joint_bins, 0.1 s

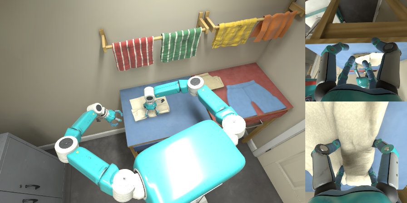R joints 84 23 -84 74 -92 77 128, 488 -39 820, -1 0 -100, -50 87 0, 88, tips 0 -51 123, 50 0 123, 0 50 123, -51 0 123. L joints 80 56 -89 81 -54 59 57, 508 201 859, -11 -49 -87, 84 42 -34, 52, tips 0 53 123, 31 0 123, 0 -12 123, -32 0 123. Torso joints 409. Base. Camera -92 181 1868, 52 -21 -83, -44 -90 -5

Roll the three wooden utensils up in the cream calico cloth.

128 128 129 127 130 129 126 146 128 129 128 126 128 128 128 127 128 130 128 128 128 128 128 128 128 128 128 104 128 128 128 128 128 128 128 128 128 128 128 128 128 128 128 128
